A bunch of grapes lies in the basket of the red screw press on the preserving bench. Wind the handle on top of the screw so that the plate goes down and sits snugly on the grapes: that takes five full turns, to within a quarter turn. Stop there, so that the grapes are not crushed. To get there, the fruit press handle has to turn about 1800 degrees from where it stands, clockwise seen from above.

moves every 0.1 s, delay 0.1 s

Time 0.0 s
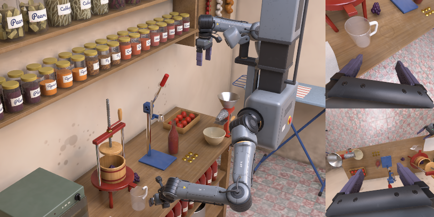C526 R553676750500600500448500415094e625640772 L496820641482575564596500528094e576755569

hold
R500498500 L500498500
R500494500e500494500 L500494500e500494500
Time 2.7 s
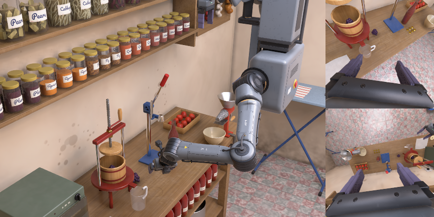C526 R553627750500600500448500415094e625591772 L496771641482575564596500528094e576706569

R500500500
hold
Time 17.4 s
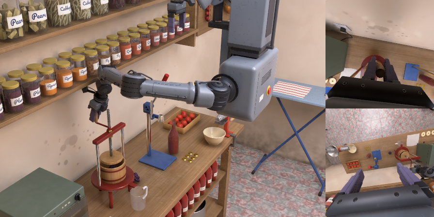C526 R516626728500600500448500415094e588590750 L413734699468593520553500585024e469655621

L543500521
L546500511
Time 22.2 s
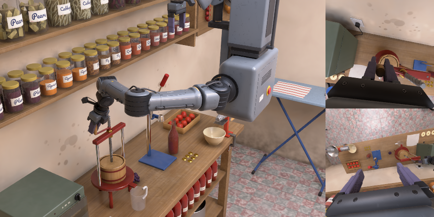C526 R516626728500600500448500415094e588590750 L413734669465591522553500585024e475659589

L484499544500499502500e489498544
L494499546
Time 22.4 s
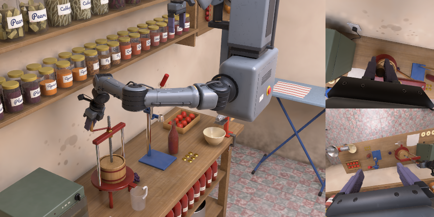C526 R516627728500600500448500415094e588590750 L408734678464591522553500585024e472659599

L505499546
L515499545501500501500
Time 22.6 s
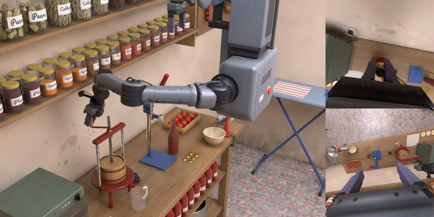C526 R516626728500600500448500415094e588590750 L407734688464590522553500585024e470658608

L525499540
L533499534
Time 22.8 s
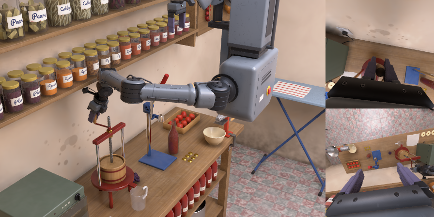C526 R516626728500600500448500415094e588590750 L412734699463590523553500585024e469658618

L541500525
L545500516
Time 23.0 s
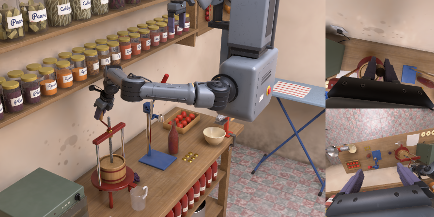C526 R516626728500600500448500415094e588590750 L421734706462590523553500585024e469658620

L545500505
L542500497e500497493
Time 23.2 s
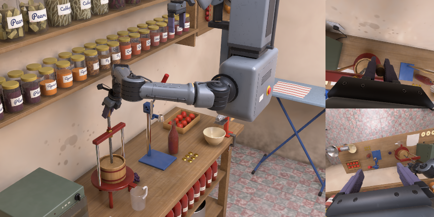C526 R516626728500600500448500415094e588590750 L428734707462590523553500585024e469658621

L533500491e501494489
L524500490e501496489
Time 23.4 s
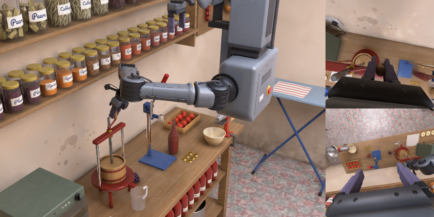C526 R516626728500600500448500415094e588590750 L436734706462590523553501585024e469658619

L514500493e500501495
Le500500498
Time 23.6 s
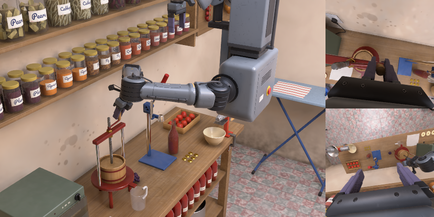C526 R516626728500600500448500415094e588590750 L441734704462590524553500585024e469657616

L502500499
hold
